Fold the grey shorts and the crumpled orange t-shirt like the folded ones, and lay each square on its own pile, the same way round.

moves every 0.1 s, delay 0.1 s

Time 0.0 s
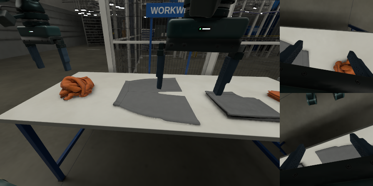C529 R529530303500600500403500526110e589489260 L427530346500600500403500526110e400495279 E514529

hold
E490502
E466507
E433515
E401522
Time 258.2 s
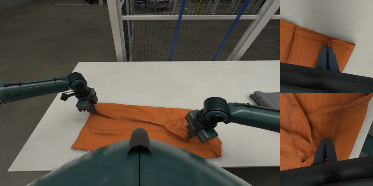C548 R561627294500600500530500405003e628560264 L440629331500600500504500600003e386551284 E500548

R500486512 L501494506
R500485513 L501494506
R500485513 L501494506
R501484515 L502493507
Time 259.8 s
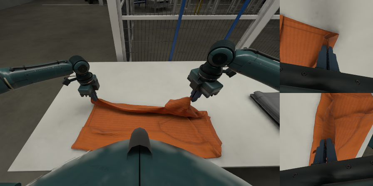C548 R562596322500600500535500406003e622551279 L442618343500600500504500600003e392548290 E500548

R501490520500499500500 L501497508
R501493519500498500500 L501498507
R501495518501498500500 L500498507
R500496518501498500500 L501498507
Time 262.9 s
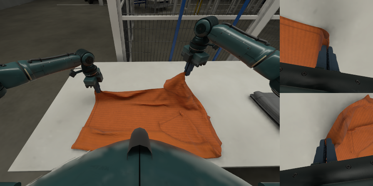C548 R564590360500600500539500408003e604548297 L443618358500600500504500600003e400548297 E500548

R501502514 L500503506
R501502512 L500502505
R501501507
hold
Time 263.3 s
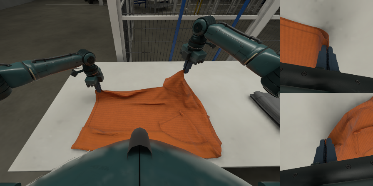C548 R565591366500600500538500407003e600547300 L443619360500600500504500600003e402549299 E500548

hold
L500500500
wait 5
R500507502 L500502500
R500514503 L500504500
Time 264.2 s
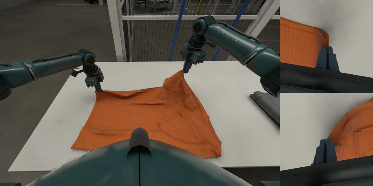C548 R564591366500600500538500407003e599547300 L443619360500600500504500600003e402549299 E500548

R500517503 L500504500
R501516502500500500500 L500503500
R501514501 L499503500
R501511500 L499503500
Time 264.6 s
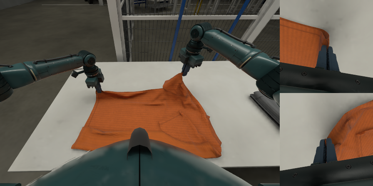C548 R565597367500600500538500407003e598550300 L443620360500600500504500600003e403550299 E500548

R500507500
R500503499
R500501495 L499500498
R501500490 L499500495
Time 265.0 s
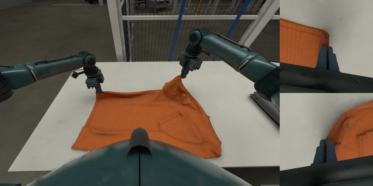C548 R565601367500600500538500407003e598552300 L443621360500600500504500600003e403550299 E500548

R500500485 L500499493
R500500481 L500499492
R500500478 L499499490
R500499477e517499488 L499499489
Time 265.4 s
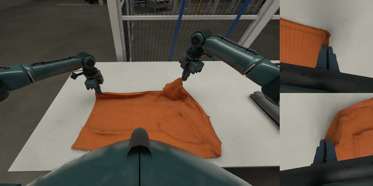C548 R565601361500600500538500407003e603553297 L443621357500600500504500600003e401550297 E500548

R500500476 L499499489
R500500476 L499499490
R500501477 L499499491
R500502479 L499500491
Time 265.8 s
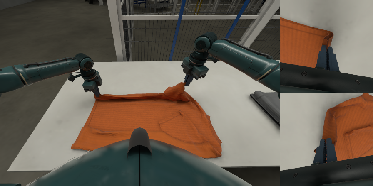C548 R565601352500600501538500407003e611553291 L442620353500600500503500600003e397550295 E500548

R500502479 L498501491
R499503478 L499501490e494497495
R499505478 L499501490e494496495
R499505479 L499501491
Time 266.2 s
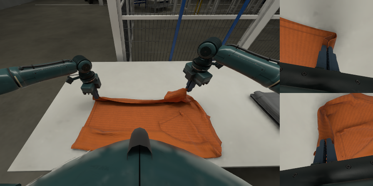C548 R565602341500600500538500407003e616554286 L442621348500600500504500600003e394549293 E500548

R500506479 L499502491
R500506480 L499502491
R499508480 L499502492
R499510481 L499503492
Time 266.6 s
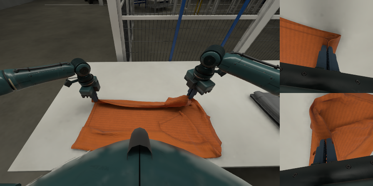C548 R564605332500600500538500407003e620554281 L441621344500600500504500600003e392549291 E500548

R500511482 L498504493
R500511483 L498505493
R500512484 L499505493
R499512485 L499504493
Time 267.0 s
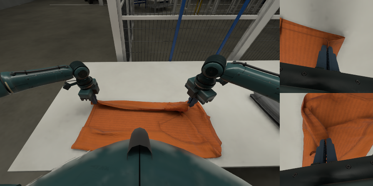C548 R564609323500600500538500407003e622556276 L441623341500600500504500600003e390550289 E500548

R499511486 L499504494
R500511487 L499504494
R500512488 L499504495
R500512489 L499504495
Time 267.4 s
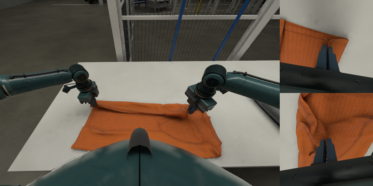C548 R564614318500600500538500407003e624557273 L440625339500600500503500600003e389550287 E500548

R500511490 L500504495
R499510490 L500504495
R499510491 L499504495
R500510492 L499504496
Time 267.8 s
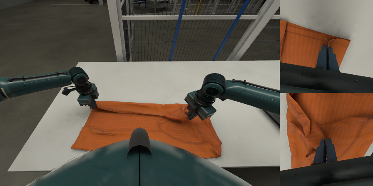C548 R563619312500600500538500407003e625559270 L440627336500600500504500600003e388551286 E500548

R500511492 L499503497
R500511492 L499503497
R500510493 L500504496
R499509493 L500504496
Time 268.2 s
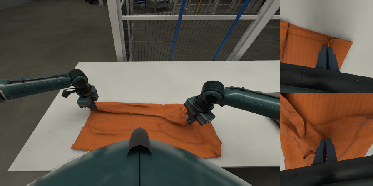C548 R563624309500600500538500407003e626560268 L440628334500600500503500600003e387551285 E500548

R499506496
hold
R500500500
hold
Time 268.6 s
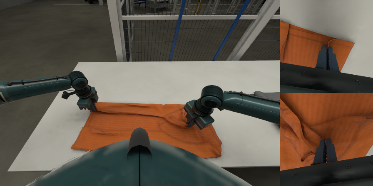C548 R563627307500600500538500407003e626561267 L440629333500600500503500600003e387552285 E500548

hold
hold
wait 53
R500501498
R499503496 L500501499
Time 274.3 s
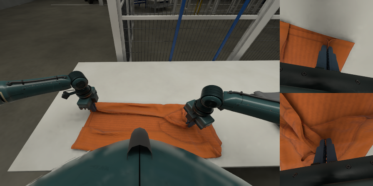C548 R563627307500600500538500407003e626561267 L440629333500600500504500600003e387552285 E500548

R498505494 L500502499
R498505493 L500502499
R498504492 L500502498
R498505491 L500503498
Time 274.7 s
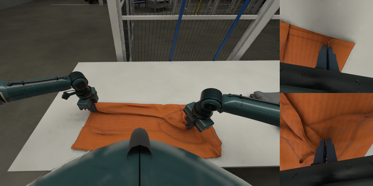C548 R562628304500600500538500407003e626561267 L440630333500600500503500600003e387552285 E500548

R498505491 L500503498
R497505491 L500503499
R497505492 L500502499
R497504493e500499501 L500502499
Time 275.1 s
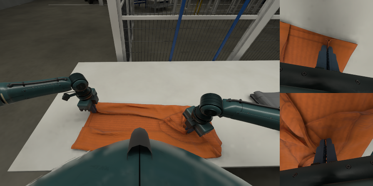C548 R562630301500600500538500407003e627562266 L440631332500600500504500600003e387553285 E500548

R498503493 L500502498
R499503494
L499501499
hold
